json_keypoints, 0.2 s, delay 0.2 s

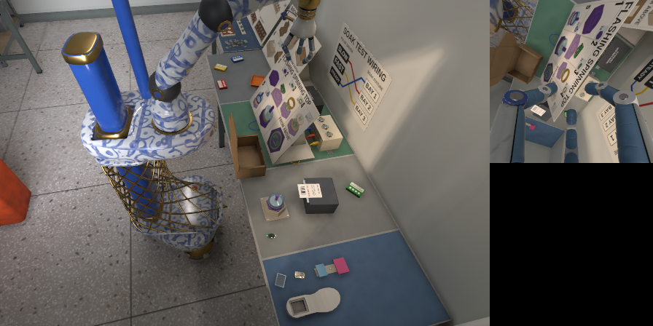R 539 111 1192, 0 1 -100, 98 18 0, 50, tips 0 -33 147, 29 16 146, -28 17 147. Base. Camera 273 -845 1808, 6 60 -80, 100 -5 4
{"arm": {"points": [538.5, 110.3, 1311.8, 504.5, 104.6, 1191.7, 573.4, 117.4, 1192.0], "thumb": [0.0, -33.1, 146.5], "index": [28.6, 16.3, 146.4], "middle": [-28.5, 16.8, 146.6]}, "base": [0.0, 0.0, 0.000]}

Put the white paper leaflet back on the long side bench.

{"arm": {"points": [493.2, 100.6, 1326.6, 459.3, 95.0, 1206.4, 528.1, 107.8, 1206.8], "thumb": [0.0, -34.0, 146.6], "index": [28.5, 16.1, 146.4], "middle": [-28.3, 16.8, 146.7]}}
